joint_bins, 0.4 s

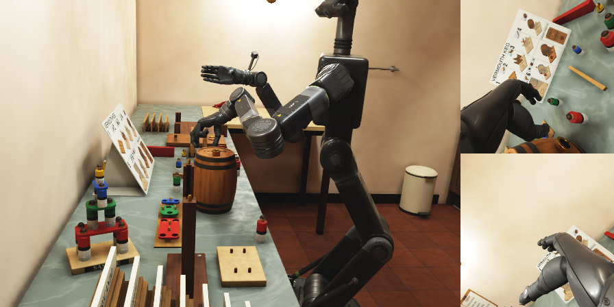R joints 24 11 -14 125 41 -48 81, 470 -24 433, 20 98 9, 98 -21 7, 96, tips 15 -12 123, 21 106 124, 4 106 125, -13 107 122, -28 104 102. L joints 47 46 -59 125 21 -91 45, 448 206 179, 14 30 -94, -98 19 -9, 48, tips 15 -14 124, 24 -77 125, 6 -78 125, -10 -40 66, -22 -39 60. Torso joints 388. Base. Camera 46 1671 602, 19 -94 -28, -97 -22 5

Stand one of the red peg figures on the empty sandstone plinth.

128 128 128 128 128 128 128 255 128 128 128 128 128 128 128 128 128 128 128 128 128 128 128 107 125 117 114 101 148 139 100 128 123 128 128 129 128 128 130 127 128 128 128 128 128 128 128 128 128 128
